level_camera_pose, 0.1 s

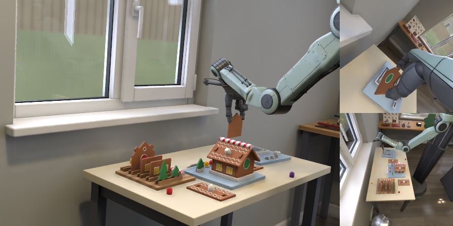R 337 331 1994, 15 98 -10, 68 -2 73, 57, tips 20 4 149, 20 107 150, 8 54 76, -14 52 67. Base. Camera 501, 1 17 99, 100 -8 0
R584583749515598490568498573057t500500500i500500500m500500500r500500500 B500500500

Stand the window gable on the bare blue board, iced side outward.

R591586755514598488574498567042t500511500i500490501m500500501
